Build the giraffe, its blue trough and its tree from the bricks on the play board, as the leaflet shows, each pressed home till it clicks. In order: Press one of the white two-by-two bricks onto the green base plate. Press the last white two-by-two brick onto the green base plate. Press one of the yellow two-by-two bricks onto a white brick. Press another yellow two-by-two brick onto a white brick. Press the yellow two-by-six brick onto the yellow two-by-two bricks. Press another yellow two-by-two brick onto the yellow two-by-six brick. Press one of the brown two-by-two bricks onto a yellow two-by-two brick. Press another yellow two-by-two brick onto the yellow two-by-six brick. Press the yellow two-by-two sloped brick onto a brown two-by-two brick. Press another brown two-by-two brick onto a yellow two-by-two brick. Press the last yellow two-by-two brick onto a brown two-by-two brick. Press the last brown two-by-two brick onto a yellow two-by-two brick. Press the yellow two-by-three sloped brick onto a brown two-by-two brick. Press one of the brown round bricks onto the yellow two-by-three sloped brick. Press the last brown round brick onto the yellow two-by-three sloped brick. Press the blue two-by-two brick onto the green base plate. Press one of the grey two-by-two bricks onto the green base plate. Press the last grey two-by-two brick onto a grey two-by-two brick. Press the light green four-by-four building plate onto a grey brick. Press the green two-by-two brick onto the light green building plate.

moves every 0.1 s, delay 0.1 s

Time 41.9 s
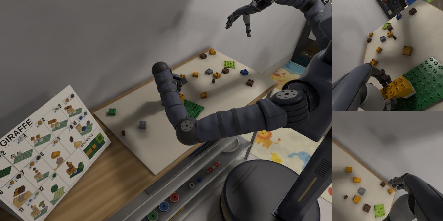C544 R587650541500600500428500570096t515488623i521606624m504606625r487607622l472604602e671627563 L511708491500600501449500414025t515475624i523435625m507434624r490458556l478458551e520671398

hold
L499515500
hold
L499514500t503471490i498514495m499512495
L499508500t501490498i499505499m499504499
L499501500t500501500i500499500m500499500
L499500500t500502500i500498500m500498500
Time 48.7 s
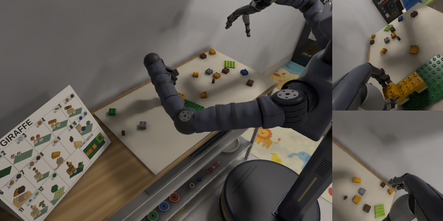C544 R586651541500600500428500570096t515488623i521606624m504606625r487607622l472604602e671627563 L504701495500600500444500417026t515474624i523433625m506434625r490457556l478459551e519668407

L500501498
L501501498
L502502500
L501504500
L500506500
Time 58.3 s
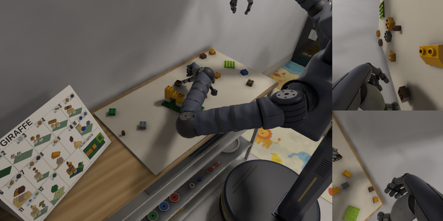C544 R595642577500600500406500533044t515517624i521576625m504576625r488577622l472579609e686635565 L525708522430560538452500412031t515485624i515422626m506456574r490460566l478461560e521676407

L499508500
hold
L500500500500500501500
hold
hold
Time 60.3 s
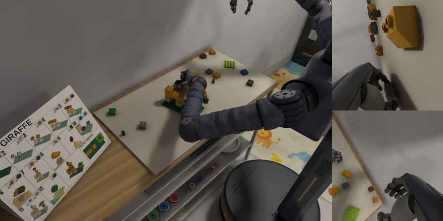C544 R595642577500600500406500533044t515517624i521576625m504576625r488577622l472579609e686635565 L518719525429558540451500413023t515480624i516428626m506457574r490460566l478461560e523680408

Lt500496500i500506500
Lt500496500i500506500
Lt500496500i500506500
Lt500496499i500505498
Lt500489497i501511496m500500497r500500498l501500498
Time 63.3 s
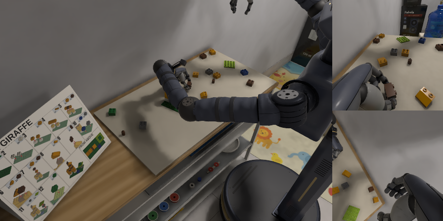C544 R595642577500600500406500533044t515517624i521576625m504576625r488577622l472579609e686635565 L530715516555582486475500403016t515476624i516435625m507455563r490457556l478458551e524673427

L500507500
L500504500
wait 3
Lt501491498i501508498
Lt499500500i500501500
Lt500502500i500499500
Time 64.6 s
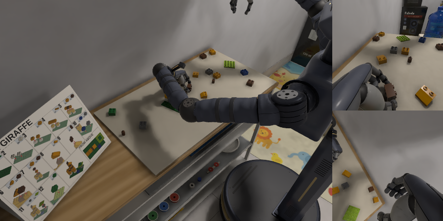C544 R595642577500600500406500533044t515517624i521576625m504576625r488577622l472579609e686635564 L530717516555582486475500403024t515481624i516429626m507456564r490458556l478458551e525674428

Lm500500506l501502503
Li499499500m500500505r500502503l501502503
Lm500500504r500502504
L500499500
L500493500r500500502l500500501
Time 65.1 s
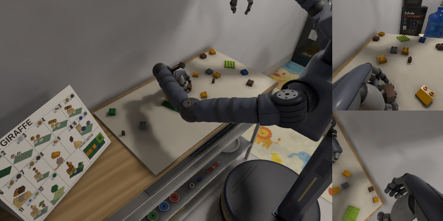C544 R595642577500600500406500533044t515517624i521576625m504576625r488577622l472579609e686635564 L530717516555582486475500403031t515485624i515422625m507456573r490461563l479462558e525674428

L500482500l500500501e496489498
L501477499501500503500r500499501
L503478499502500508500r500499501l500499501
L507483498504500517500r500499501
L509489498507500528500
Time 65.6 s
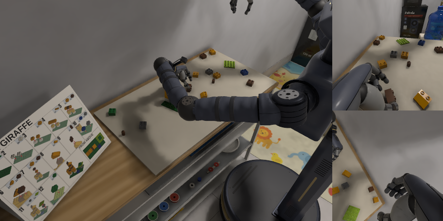C544 R595643577500600500406500533044t515517624i521576625m504576625r488577622l472579609e686635565 L530709516551585487475500403031t515485624i515422625m507456574r490460565l478461559e522669425

L512495497509500535500
L513497496510500538500
L514499496510501538500
L514501496510501538500
L514502497510500538500
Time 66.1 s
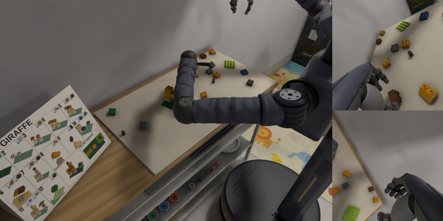C544 R595642577500600500406500533044t515517624i521576625m504576625r488577622l472579609e686635565 L534707515491600502475499403031t515485624i515422625m507456574r490460566l478461559e518660413

L512503497510500538500
L511504498510500536500
L510505498509500533500
L507506499507500526500e505514514
L505507500505500517500
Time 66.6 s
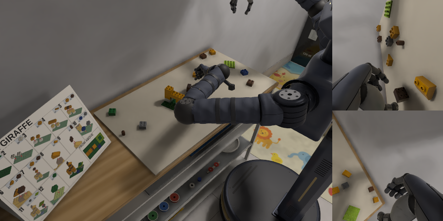C544 R595642577500600500406500533044t515517624i521576625m504576625r488577622l472579609e686635565 L539708514428567518475500403031t515485624i515422625m507456574r490460566l478461559e520666418

L502506500503500509500
L501504499501500504500
hold
hold
L497503498499502500500
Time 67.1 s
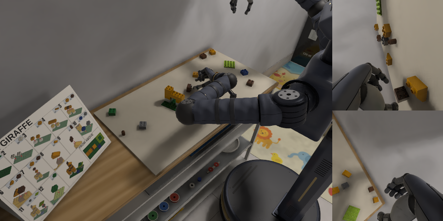C544 R595642577500600500406500533044t515517624i521576625m504576625r488577622l472579609e686635564 L539710514421557521475501403031t515485624i515422625m507456574r490460566l478461559e521669419

L493507497499504500500
L490511498
L489513501
L488513503
L490512503500501500500
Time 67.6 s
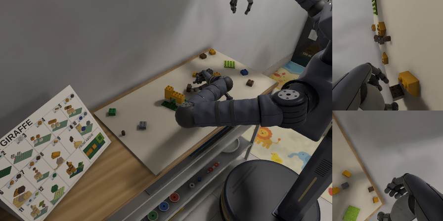C544 R595642577500600500406500533044t515517624i521576625m504576625r488577622l472579609e686635564 L535715514421557523472500404031t515485624i515422625m507456574r490460566l478461559e520670415

L493508502
L496504501
hold
hold
L500500500t500496500i500505500
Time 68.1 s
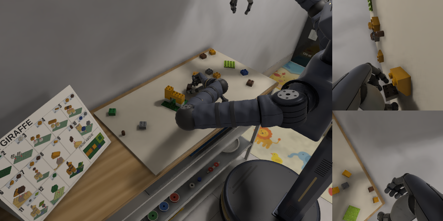C544 R595642577500600500406500533044t515517624i521576625m504576625r488577622l472579609e686635565 L532718514422557524471500404031t515485624i515422625m507456574r490460566l478461559e520671414

Lt500495500
Li500506500
Lt500496500i500506500
Lt500496500i500506500
Li500506500
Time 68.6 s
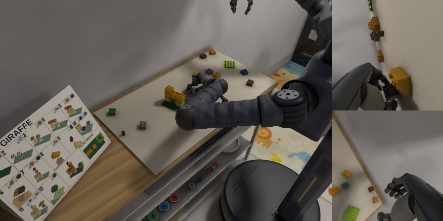C544 R595642577500600500406500533044t515517624i521576625m504576625r488577622l472579609e686635565 L532718514422557524471500404020t515479624i515431626m507456574r490460566l478461559e520671414

Lt500496500i500506500
Lt500496500i501506500
Li501505499
Lt501490498i502511497m500500498r500500498l501500498
Lt501483496i502516494m500500497r500500497
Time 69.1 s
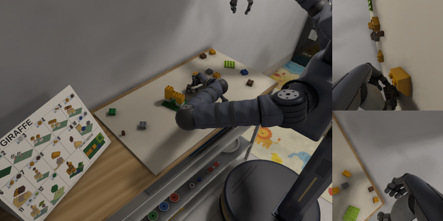C544 R595642577500600500406500533044t515517624i521576625m504576625r488577622l472579609e686635565 L532718514422557524471500404017t515478625i515435626m507456573r490460565l479461559e520671414

Li502516494m500500497r500500497l501500497
Lt502481495i503518494m500500497r500500497
Li503517495m500500497r500500497l501500498
Lm500500497r500500497l500500498
Lm500500497r500500497l500500498
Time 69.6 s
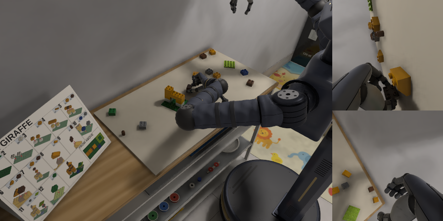C544 R595642577500600500406500533044t515517624i521576625m504576625r488577622l472579609e686635565 L532718514422557524471500404016t515476624i516435625m507456568r490460560l479461555e520671414

hold
L500499500i503519494m500500497r500499497l500499498
L500492500500500499500
L500486500499500496500m500500497l500499498
L498489500496500487500
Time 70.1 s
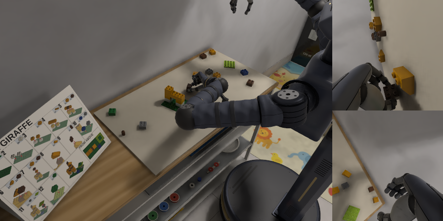C544 R595643577500600500406500533044t515517624i521576625m504576625r488577622l472579609e686635565 L532715515423559523471500404016t515476624i516435626m507456564r490459557l479460552e520669414

L496495501493500478500i502518494m500499499r499499499l500499499e495478496
L495497501491499471500
L495497501489500466500
L494497502489500464500r500498499e498492495
L493498502490499464500e502511501
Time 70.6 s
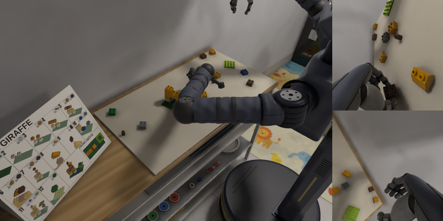C544 R595642577500600500406500533044t515517624i521576625m504576625r488577622l472579609e686635565 L531714515464593510471499404016t515476624i516435626m507455563r490458556l478459551e518659411

L494501502490500464500e503515506
L495501502490500464500e504513513
L495501502489500464500
L496502502490500465500
L496502502492500469500
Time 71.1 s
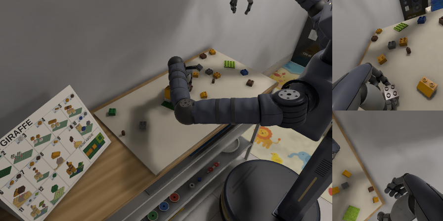C544 R595642577500600500406500533044t515517624i521576625m504576625r488577622l472579609e686635565 L530715515529595491471500404016t515476624i516435626m507455563r490457555l478459551e520667419

L496503501493500475500
L498505500495500483500
L499507500497500490500
L499508500498500496500
L499507500t503482495i502518494
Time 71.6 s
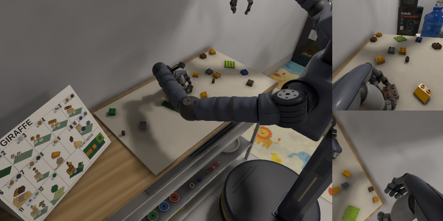C544 R595643577500600500406500533044t515517624i521576625m504576625r488577622l472579609e686635565 L530717515555582484471501404016t515476624i516435626m507455563r490457555l478459551e524672428

hold
hold
hold
Lt501491499i501509498
L500501500t499500500i501500500
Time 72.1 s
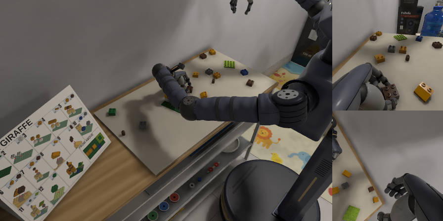C544 R595642577500600500406500533044t515517624i521576625m504576625r488577622l472579609e686635565 L530718515555582483471500404016t516476624i515435626m507455563r490457555l478459551e525673429

Lt500501500i500499500
Lt500502500i500497500
Lt500503500i500496500
Lt500507500i500490500m500501503r500501502l500501501
Lt499507500i499490500m500501506r500504503l501503503
Lt499503500m500502507r500501505l501502505
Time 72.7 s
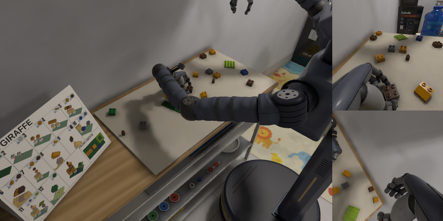C544 R595643577500600500406500533044t515517624i521576625m504576625r488577622l472579609e686635565 L530719515555582483471500404027t516483625i516426626m507456565r490458557l478459552e525673429

Lm499500506r500501504
Lm499500505r500500506l500500502
L500499500l500500502
Lm500500502r500500504
L500492500l501500502
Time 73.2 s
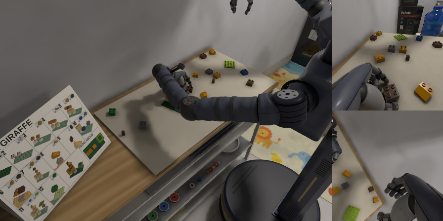C544 R595643577500600500406500533044t515517624i521576625m504576625r488577622l472579609e686635565 L530719515555582483471500404030t515485625i515422626m506456573r490460564l478461556e525673429

L500480500
L501468499501500504500t500506500i500494500l500500502e492483491
L502462499503500511500e489476484
L503466499504500514500e490477483
L503477499504500512500
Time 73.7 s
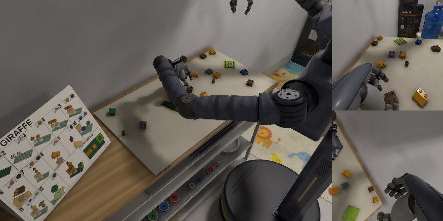C544 R595642577500600500406500533044t515517624i521576625m504576625r488577622l472579609e686635565 L530705515546588486471500404038t515489625i515417626m506456574r490460566l478461559e520664423

L501488499503500508500
hold
hold
hold
hold
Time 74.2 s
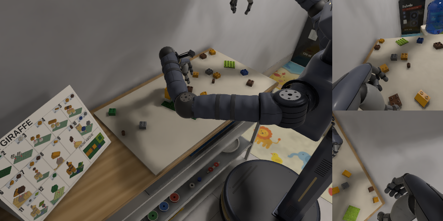C544 R595642577500600500406500533044t515517624i521576625m504576625r488577622l472579609e686635565 L530700515537592489471500404039t515490624i515416626m506456574r490460566l478461560e520662421

Lt500501500i501499500m500500501
Lt500506501i502493501m500499512
Lt500513501i505488501m499486535
Lt500518499i506482499m499463546
Lt500515498i506487498m501443535
Li504492498m501455515
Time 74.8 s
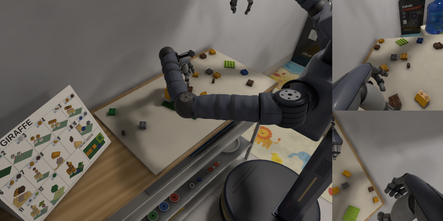C544 R595642577500600500406500533044t515517624i521576625m504576625r488577622l472579609e686635564 L530701515537592489471500404085t515509624i522397625m505420624r490460566l478461560e520662421

Lm501473501
hold
hold
hold
L501501500500500501500t500488501i500509501m500509500
L501502500501500503500t500484501i500512500m500512500
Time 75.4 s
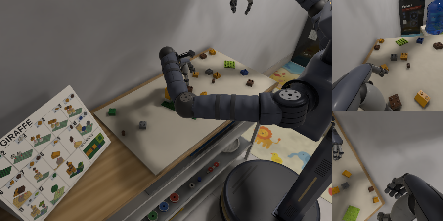C544 R595642577500600500406500533044t515517624i521576625m504576625r488577622l472579609e686635565 L530701515537592489471500404096t515511623i524396625m506394625r490460566l478461560e520662421

L501502500501500505500t500486501i500511500m500512500
L501503499501500506500t500488500i500510500m500512500
L501505499502500507500t500487500i500512500m500512500
L501507499503500509500t500488500i500511500m500512500
L502507499504500510500t500496500i500509500m500511500
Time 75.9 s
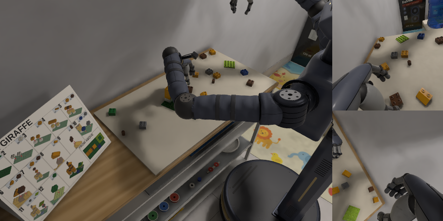C544 R595643577500600500406500533044t515517624i521576625m504576625r488577622l472579609e686635565 L531702515529595491471500404061t515490625i523415626m506413625r490460566l478461560e519661419

L503507499504500511500t500498500m500505500
L502507499503500510500t500501500i500501500m501500500
L502506500502500509500t500493499i500503499m500502499r500500499l501500499
L501505500502500508500t500499500i500502500m500501500r500501500l501500500
L501505499502500507500t500493499i500504499m500505499r500500499l500500499
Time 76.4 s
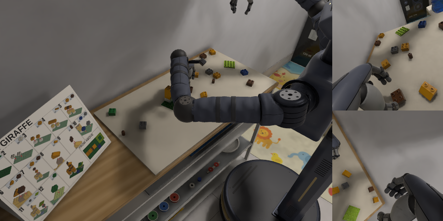C544 R595642577500600500406500533044t515517624i521576625m504576625r488577622l472579609e686635565 L531706515510599497471500404046t515483624i523424625m506422625r490460566l479461559e518661415

L501504499502500506500t500502500i500499500m500501500r500500501l500500501
L501503500502500505500t500502500
L501504500
L501505500
hold
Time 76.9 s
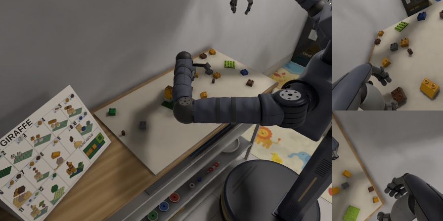C544 R595642577500600500406500533044t515517624i521576625m504576625r488577622l472579609e686635565 L531709515500600500471500404043t515482624i523424625m506424625r490460567l479461560e518661413

hold
hold
L500510498500499501500e500501499
L500519496e500503496
L499520497500499500500
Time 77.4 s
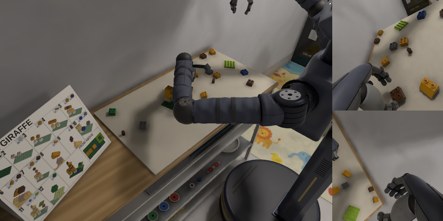C544 R595642577500600500406500533044t515517624i521576625m504576625r488577622l472579609e686635565 L531712514499600499472499404043t515483624i523424625m506424625r490460567l479461560e518662413

L499515499
L500509500t500494500i500502500m500502500r500500499l500500499
L501505500t500497500i500503500
L500502500t500496500i500504500m500504500
Lt500496500i500504500m500504500
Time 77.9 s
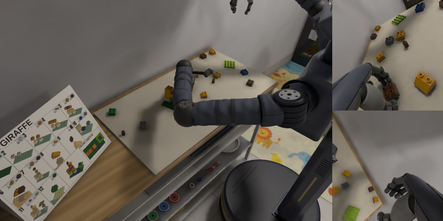C544 R595642577500600500406500533044t515517624i521576625m504576625r488577622l472579609e686635565 L531718514500600500472500404038t515479624i523426625m506426625r490460566l478461559e519664413

Li500504500m500504500l500500501
Lt500496500i500504500m500504500
Lt500497500i500504500m500504500
Lt500501500i500501500m500504500
Lt501491498i500503499m500503499r500500499l501500499
Lt502479494i499508498m500507497r500500497l501500497
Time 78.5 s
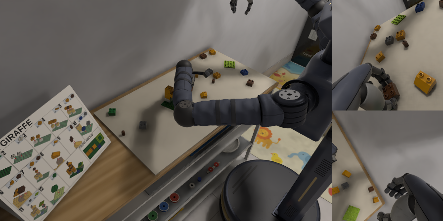C544 R595642577500600500406500533044t515517624i521576625m504576625r488577622l472579609e686635565 L531718514500600500472500404030t515477624i523432625m506432625r490460566l478461560e519664413

Lt503471490i499512496m499511495
Li499513496r500500497l501500497
Lt502474491i498514496m499513495r500500497l501499497
L500498500r500500497
L500491499r500500497l500500498
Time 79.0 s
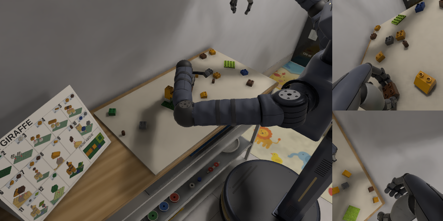C544 R595642577500600500406500533044t515517624i521576625m504576625r488577622l472579609e686635564 L531718514500600500472500404026t516473624i523432625m506432625r490460561l479461555e519664413

L498480497500501500500r500499497l500500498
L491469489500504500500
L483461479500507500500
L476459470500510500500r499499498l500499499
L472462465500512500500
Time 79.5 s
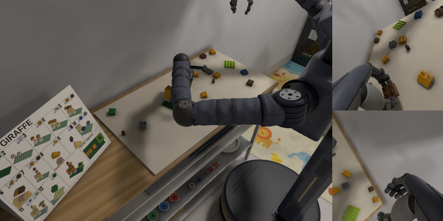C544 R595643577500600500406500533044t515517624i521576625m504576625r488577622l472579609e686635565 L526704508499600500465500406026t515473624i523432625m505432625r491459558l479460553e517658405

L470469464500513499500e499488477
L471478467499512499500t501474491r500499499l500499499e500490481
L479495475499509500500
L487512485499505500500
L494519493
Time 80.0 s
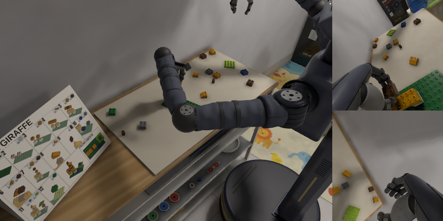C544 R595643577500600500406500533044t515517624i521576625m504576625r488577622l472579609e686635565 L513693492500600500449500414026t515473624i523432625m505432625r490458556l478459551e517655397

L498518498
L500511500
hold
hold
hold
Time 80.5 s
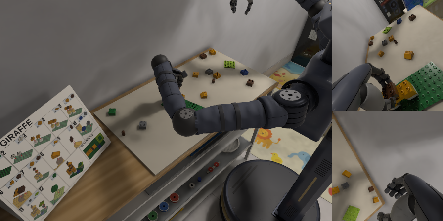C544 R595642577500600500406500533044t515517624i521576625m504576625r488577622l472579609e686635565 L511700490500600500447500415026t515473624i523432625m505432625r490458556l478458551e517657396

L500502500500501500500
L499505499
L499505499500501500500
L500504499
L500503501
L499502502
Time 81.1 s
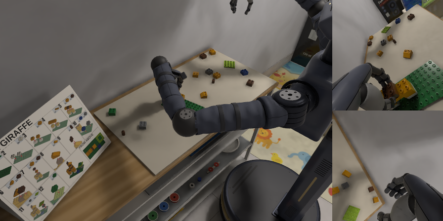C544 R595642577500600500406500533044t515517624i521576625m504576625r488577622l472579609e686635565 L511702490500600500446500416026t515473624i523432625m505432625r490458556l478458551e517658397

L498501500
L498502498
L499504499
L501506500
L501508500
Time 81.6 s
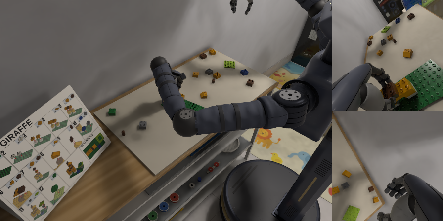C544 R595642577500600500406500533044t515517624i521576625m504576625r488577622l472579609e686635565 L511702490500600500446500416026t515473624i523432625m505432624r490458556l478458551e517659397

L500510500
hold
hold
hold
L500504499t502480494i500510498m500509497r500499500
L500500499t500493498i500503499m500503499r500499500
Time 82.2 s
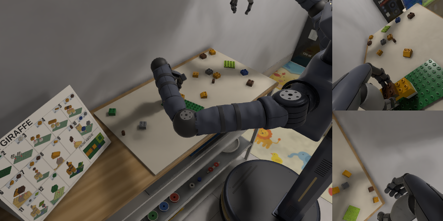C544 R595642577500600500406500533044t515517624i521576625m504576625r488577622l472579609e686635565 L511703490500600500446500416026t514473624i523432625m505432624r490458556l478458551e517659397

L500500500t500501500i500499500m500499500r500501500
L501498500t500502500i499498500m500498500r500501500
L501489499t500503500i500497500m500497500
L501478500t500503500i500496500m500496500
L504471504t500507500i500494500m500494500r500500503l500500503e498486505
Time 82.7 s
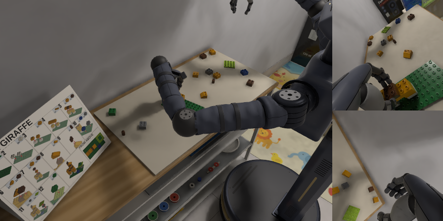C544 R595642577500600500406500533044t515517624i521576625m504576625r488577622l472579609e686635564 L511698490500600500446500416034t514477624i523429625m505428624r490458556l478459551e517658397

L511471510500502500500i500496500r500501504l500501503
L525480522500503500500i501498500r500501507l501502506
L538491534500505500500m501499501
L545500541500506500500r500501504l500500503e501498537
L547505543500506500500t501500500i500499500r500500502l500500502
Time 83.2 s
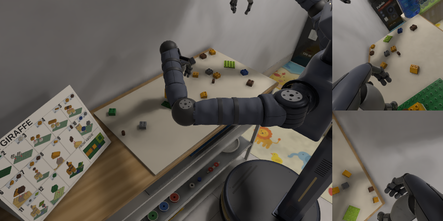C544 R595642577500600500406500533044t515517624i521576625m504576625r488577622l472579609e686635564 L523689502500600500441500419044t514483624i524425625m506423625r490459563l479461558e517654405

L548508544500506500500r500500502
L547510543501506500500
L547513543501506500500e513503545
L547515542500506500500
L547517542500505500500
